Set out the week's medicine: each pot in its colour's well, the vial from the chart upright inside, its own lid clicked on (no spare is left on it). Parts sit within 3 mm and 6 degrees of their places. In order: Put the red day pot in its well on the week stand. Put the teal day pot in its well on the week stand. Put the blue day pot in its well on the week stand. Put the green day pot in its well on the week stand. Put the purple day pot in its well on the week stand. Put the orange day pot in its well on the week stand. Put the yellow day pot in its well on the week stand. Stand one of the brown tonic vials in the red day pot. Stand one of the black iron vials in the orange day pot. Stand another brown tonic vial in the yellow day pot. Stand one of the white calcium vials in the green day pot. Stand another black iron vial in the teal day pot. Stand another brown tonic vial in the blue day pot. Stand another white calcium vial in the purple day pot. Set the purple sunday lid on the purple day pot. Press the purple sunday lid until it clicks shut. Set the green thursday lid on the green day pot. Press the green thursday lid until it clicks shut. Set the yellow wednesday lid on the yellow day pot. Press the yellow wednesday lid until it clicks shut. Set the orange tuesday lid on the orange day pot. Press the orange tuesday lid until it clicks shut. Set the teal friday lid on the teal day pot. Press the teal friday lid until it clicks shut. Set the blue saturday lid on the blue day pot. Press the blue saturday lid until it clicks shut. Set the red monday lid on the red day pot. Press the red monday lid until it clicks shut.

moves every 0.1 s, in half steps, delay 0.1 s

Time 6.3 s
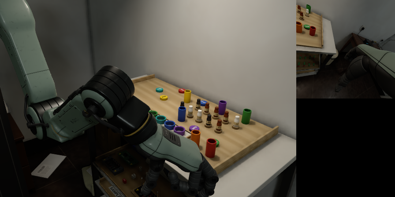C525 R516601352500600500600500500094t520498650i530610650m508613650r487548580e435587401

R551506589t500503498i500490500m500490500
R553504588502498498500t500506500i500490500m500489500
R553504588502496498500t500509500i500489500m500489500
R551506589t500511500i500495500m500489500
R551508589500498500500t500511500i500495500m500495500
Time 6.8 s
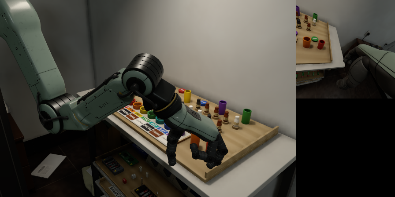C525 R529602375500600500600500501071t520506649i530595650m508598650r487548580e438589411

R551508589500498500500t500511500i500496500m500495500
R553508588t500511500
R551514587502498500500t500506499i500495499m500494499r500500499
R548516583502496498500t500499500i501500500m500499500r499500500
R538518567t499500500r499500500
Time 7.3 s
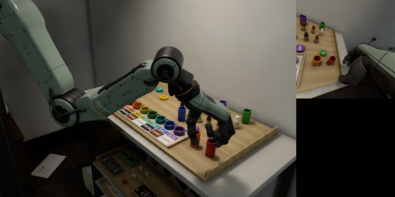C525 R543605400499600500600501503045t520523649i530587650m508587650r487548580e443589421

R527516547t500506500i500499500m500498500r500501500
R516514527t501516497i499493498m500493498r501500497
R507512515t500501500i500501500m500501500r501500500
R503510505500500500500r500500501
R500508502
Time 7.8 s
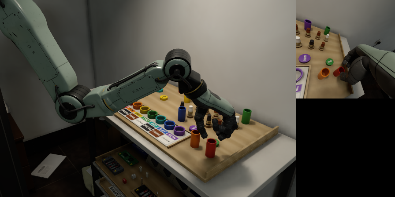C525 R551609414500600500600500505030t520533647i530583649m508582649r487548578e445589425

hold
hold
hold
R502508500t500504500i500496500m500497500
R502516500t500505500i500495500m500495500
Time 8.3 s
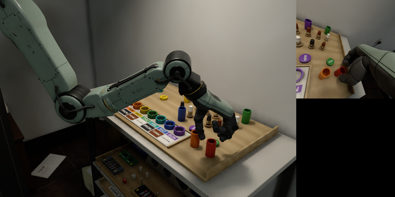C525 R551610415500600500600500505041t519526648i531587650m508587650r487549580e445589425

R500522500t500505500i500495500
R500526498t500504500i500495500m500495500
R500520498t500504500i500495500m500495500
R500510500i500495500m500495500
Rt500504500i500495500m500495500
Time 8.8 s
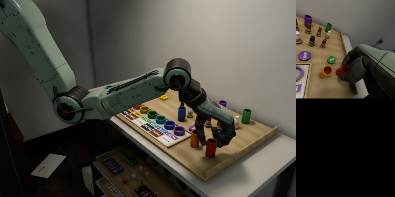C525 R551616414500600500600500505027t519533649i531579650m508579650r487549580e443590425

R500500500t500502499i499499499m500499499
R498486500500498500500t501508498i499497499m500498499r500500498
R498468502t501514496i499494498m500495498r500500496
R492440510500496500500t501515496i499493498m500494498
R483420524500492500500i499492498m500493498r500500497
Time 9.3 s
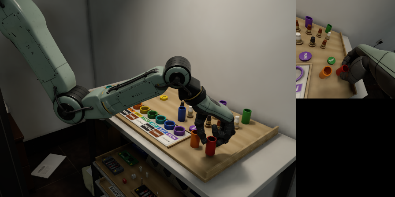C525 R551613415500600500600500506024t520535648i531577650m508578650r487549577e444589425

R468426546500490500500r500500497
R452444566500490500500m500493497r500500497
R441468581500490502500r500501497
R436488588500490502500r500501497
R437498590500490502500
